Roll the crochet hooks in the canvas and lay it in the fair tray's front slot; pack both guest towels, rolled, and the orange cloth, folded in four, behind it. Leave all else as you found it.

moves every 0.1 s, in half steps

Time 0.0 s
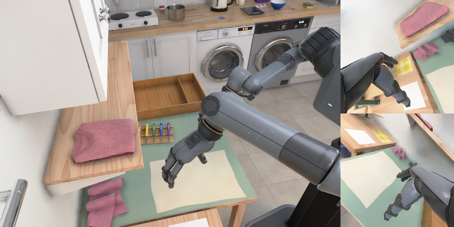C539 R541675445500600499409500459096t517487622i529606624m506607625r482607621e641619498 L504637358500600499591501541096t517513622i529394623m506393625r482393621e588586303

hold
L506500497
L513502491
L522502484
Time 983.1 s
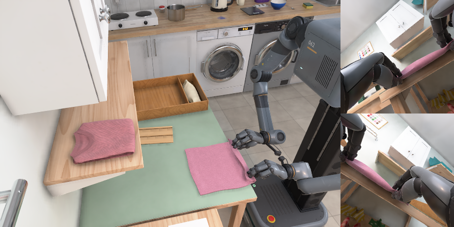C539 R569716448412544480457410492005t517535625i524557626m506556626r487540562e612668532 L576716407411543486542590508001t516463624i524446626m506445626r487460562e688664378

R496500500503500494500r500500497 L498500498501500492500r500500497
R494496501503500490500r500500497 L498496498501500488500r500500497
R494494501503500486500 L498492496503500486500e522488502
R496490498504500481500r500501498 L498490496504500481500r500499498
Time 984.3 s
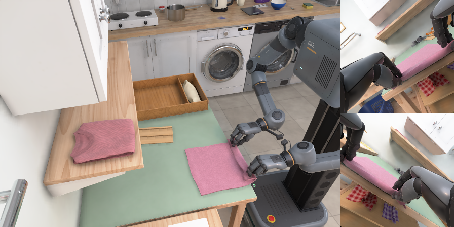C539 R567710447447583486418445484004t517535625i524555626m506555626r486543556e609663545 L575710407445583493582556516000t516464624i524447626m506447626r486457556e705660397

R494494499504500481500m500492496 L493490495502500482500e499506546
R494494499504500479500 L494496497504500479500
R492494499504500479500 L494500499504500477500
R492496499504500481500 L496502498502500478500
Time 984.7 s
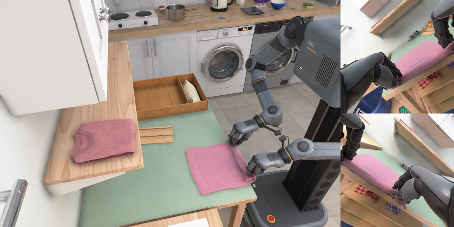C539 R566710447460591489411458482004t517534625i524555626m506554625r486543556e608662546 L574709407457590496589543517000t516464624i524447625m506447626r486457556e702662396

R494498499503500486500 L496502500502500484500
L498500502501500492500
L502500502500500496500t503481494
L500498500
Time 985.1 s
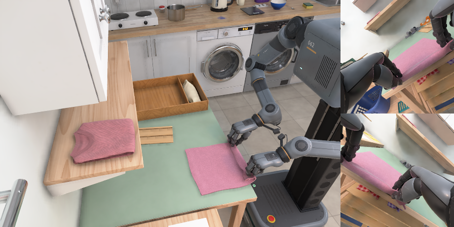C539 R566709447464593489409463482004t517534625i524555626m506554625r486543556e608661546 L574710407463593497591537517000t516464624i524447625m506447625r486457556e699662390

hold
hold
R498498500502500496500 L498500500502500496500
R498496500503500490500 L498498500501500492500
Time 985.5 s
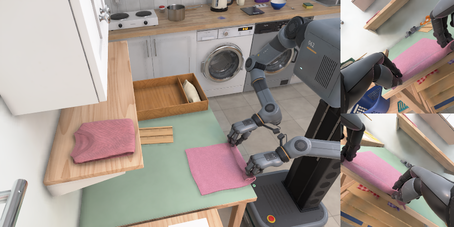C539 R566709447466594490408465482004t517534625i524555626m506554625r486543556e608661546 L573709407465594497592535518000t516464625i524447625m506447625r486457556e698663389

R496496498503502486500 L496496498503500488500
R494496497504502483500e487494495 L494494497504500483500
R490494497506500477500 L492494497504500477500
R488492497505500473500 L490494497505500473500
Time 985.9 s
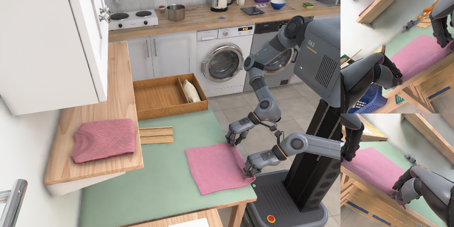C539 R564708446481598493404480481004t517534625i524555626m506554625r486543556e605660545 L572708406478598500596521519000t516464625i524448625m506447625r486457556e692663383

R488492499505500469500 L486492499507500467500i499511496
R488494497506502465500 L486492499506500463500
R486496497508502463500 L486494497506502465500
R486496497508500465500e470492481 L486496497507502467500
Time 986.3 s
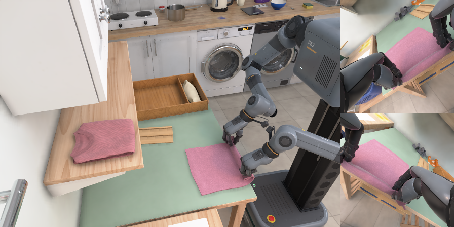C539 R562707446507600498402506482003t517534625i524554625m506554625r486543556e602660542 L570707406504600505598495518000t516464625i524448625m506448625r486457556e678667377

R488498497507500469500 L488498497505500469500
R488498497505500473500 L488498497505500471500
R488498497503500476500 L488500499505500473500
R488500497503500476500 L486500497505500475500
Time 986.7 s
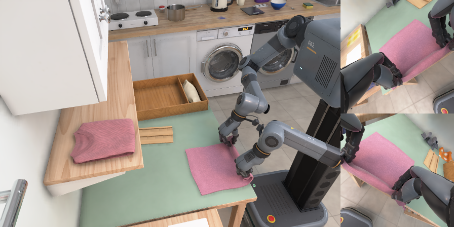C539 R560707446527596502405527482003t517534625i524554625m506553625r486543556e597658538 L568707406525596508595474518000t516465625i524448625m506448625r486457556e665669377

R486500497505500475500 L486500497505500475500
R486500497505500475500 L488500497503500476500
R488500497505500475500 L488500497503500476500
R488502499503500476500 L488500497505500475500
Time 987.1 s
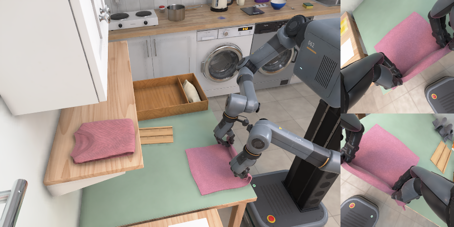C539 R558707445545589506412545483003t517534625i524554625m506553625r486543556e593657533 L566707405543590512588456517000t516465625i524448625m506448625r486457556e653670378

R488502499504500477500 L488500497506500477500
R488500497506500477500 L488502499504500477500
R490502497504500477500 L490504499504500477500
R490504497504500479500 L490504497504500479500
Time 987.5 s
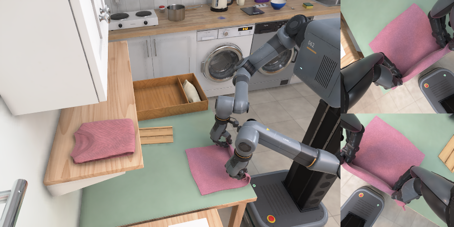C539 R556707445560580508421560485003t517534625i524554625m506553625r486543556e589656527 L564707405557580515579441515000t516465625i524449625m506448625r486457556e643669379

R490504499504500481500 L490504497504500479500
R490504499504500481500 L490504499504500479500
R490506499504500479500 L490506499504500481500
R490506497504500479500 L490508499504500481500
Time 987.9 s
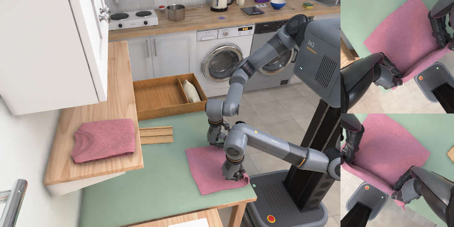C539 R554708445571570511432572487003t517534625i524554625m506553624r486543556e586654521 L562708404569570517569429513000t516465625i524449625m506448625r486457556e635667381

R492508497504500481500 L490508499504500481500
R492506499503500486500 L492506499502500484500
R494504501503500488500 L496504498503500488500
R496504500501500490500 L498504498503500492500
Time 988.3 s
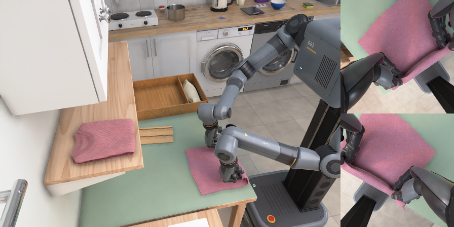C539 R553709444578561512440579489002t517534625i524553625m506553624r486543556e584652516 L560709404577562519561421511000t516465625i524449625m506448625r486457556e628665383

R498504500501500494500 L496502498501500494500
R498502500502500496500 L498502500499502494500
hold
hold
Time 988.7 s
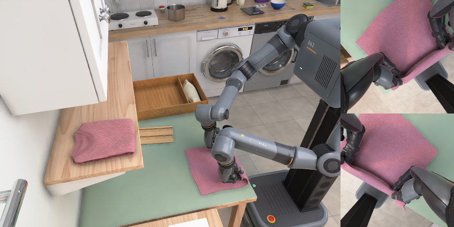C539 R553709444580558512443581489002t517534625i524553625m506553624r486543556e583651514 L560709404579559518558419511000t516465625i524449625m506448625r486457556e625664383

hold
R500496500498500504500 L500498500500498504500
R500494500499500506500t501515495i500494498m500496498r500499502 L500496498499498508500t502484495i499507497m500505497r500501502
R498494500499502508500t501505497i500502499m500503499r500499505 L498494498499500508500t502495497i500497499m500497499r500502506
